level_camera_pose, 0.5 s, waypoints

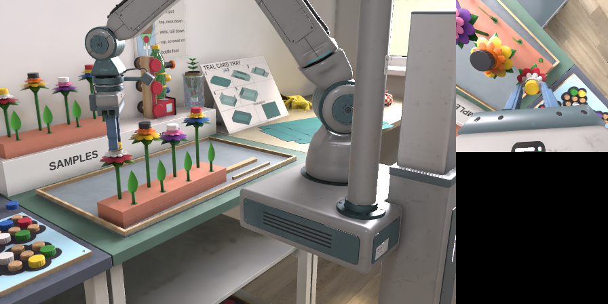R -267 296 1041, 1 100 0, 11 0 -99, 38. Base. Camera 1267, 0 30 95, 100 1 0
R433574510501600500511500401038 B500500500

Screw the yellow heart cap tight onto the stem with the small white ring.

R434574510501600500576499435036
